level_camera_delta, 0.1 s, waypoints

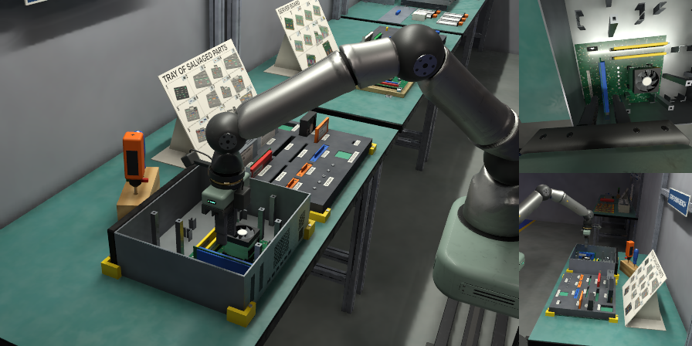R -45 670 951, 0 100 0, 44 0 90, 26. Base. Camera 800, 2 49 87, 100 -3 0

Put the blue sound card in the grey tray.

R499510498500500500500 B500500500
